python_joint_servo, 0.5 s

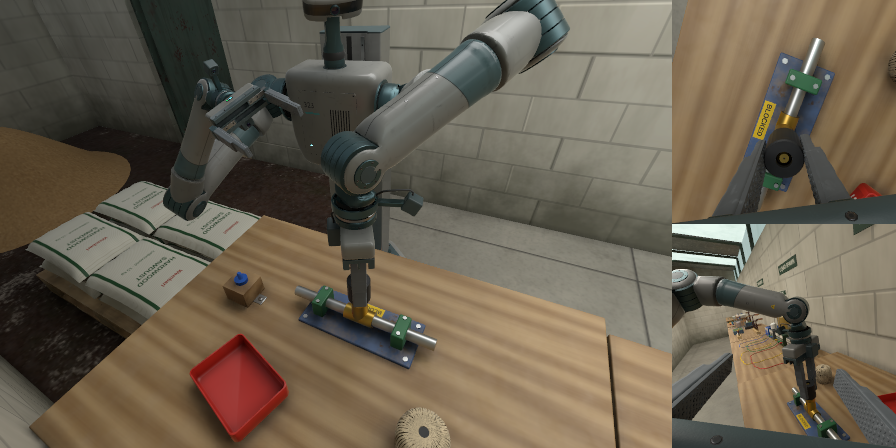R joints 58 16 -22 144 -120 79 48, 470 43 324, 41 91 -7, 85 -41 -31, 128. L joints -47 147 39 95 -55 68 152, 631 285 109, 0 0 -100, 91 41 0, 42. Torso joints 570. Base. Camera 1000 439 584, -70 -36 -62, -40 91 -7
right.servo_j([1.020, 0.273, -0.392, 2.519, -2.101, 1.373, 0.831])
right.gripper.move(0.128)
left.servo_j([-0.818, 2.558, 0.681, 1.652, -0.955, 1.183, 2.653])
left.gripper.move(0.042)
torso.move(0.570)
base.move(0.000, 0.000, 0.000)

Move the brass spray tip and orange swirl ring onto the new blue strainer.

right.servo_j([1.040, 0.261, -0.427, 2.492, -2.109, 1.391, 0.820])
right.gripper.move(0.125)
left.servo_j([-0.797, 2.559, 0.687, 1.641, -0.937, 1.209, 2.641])
left.gripper.move(0.033)
